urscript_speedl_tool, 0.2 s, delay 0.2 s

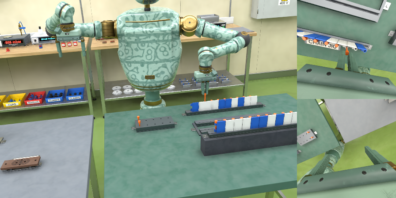R -405 351 1391, 0 100 0, -100 0 6, 110. L 279 618 1442, 0 100 -1, -99 0 -14, 10. Camera 1590, -2 41 91, 100 6 0

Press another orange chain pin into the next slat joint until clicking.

speedl(in_tool([0.000, 0.000, 0.000, 0.00, 0.00, 0.00]), a=5) # right
rq_move(0) # right
speedl(in_tool([0.000, 0.000, 0.062, 0.00, 0.00, 0.00]), a=5) # left
rq_move(255) # left
